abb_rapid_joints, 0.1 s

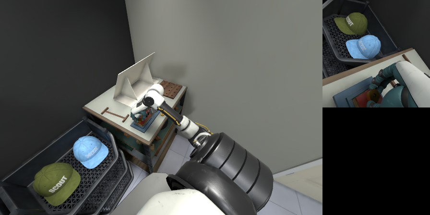R joints 11 36 120 60 -90 -23, 441 -279 68, 0 0 -100, 67 74 0, 17, tips 15 30 124, 25 62 126, 6 63 125, -10 40 65, -22 39 59. Torso joints 378. Base. Head -46 45. Camera 64 -72 603, 48 -50 -72, -72 -70 1
MoveAbsJ [11.3,36.3,119.9,59.5,-89.6,-22.7], vmax, fine, tool0;
g_MoveTo 17.1;
Set_thumb [14.8,30.3,123.7];
Set_index [24.5,62.2,125.7];
Set_middle [6.4,62.5,124.8];
Set_ring [-9.8,40.2,65.2];
Set_little [-21.6,39.1,58.9];
Set_torso [378.5];
Set_base [0.0,0.0,0.0];
Set_head [-45.8,44.6];

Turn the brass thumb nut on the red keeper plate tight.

MoveAbsJ [7.6,26.6,126.6,34.3,-91.3,-1.4], vmax, fine, tool0;
g_MoveTo 0.9;
Set_thumb [16.8,48.2,118.2];
Set_index [22.5,52.1,122.0];
Set_middle [5.4,54.4,121.3];
Set_ring [-9.8,40.2,62.3];
Set_little [-20.5,39.2,56.4];
Set_base [0.0,-0.1,0.0];
